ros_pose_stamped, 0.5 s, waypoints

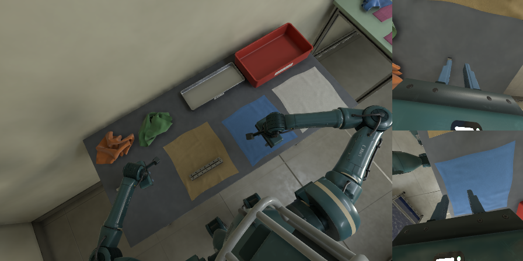R 341 -262 144, 0 0 -100, 100 0 0, 45. L 478 260 69, 0 -1 -100, -100 9 0, 28. Base. Camera 220 53 1133, 30 -8 -95, -51 -85 -9
right_pose: {position: {x: 0.3412, y: -0.2622, z: 0.1436}, orientation: {x: -0.707, y: -0.707, z: -0.002, w: 0.001}}
right_gripper: {position: 0.0450}
left_pose: {position: {x: 0.4776, y: 0.2595, z: 0.0687}, orientation: {x: 0.673, y: -0.740, z: 0.002, w: 0.005}}
left_gripper: {position: 0.0283}
base: {forward: 0.0000, left: 0.0000, turn_left: 0.000}

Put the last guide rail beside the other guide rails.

right_pose: {position: {x: 0.3413, y: -0.2623, z: 0.1435}, orientation: {x: -0.707, y: -0.707, z: -0.002, w: 0.001}}
left_pose: {position: {x: 0.5049, y: 0.3331, z: 0.0619}, orientation: {x: 0.665, y: -0.747, z: 0.000, w: 0.002}}
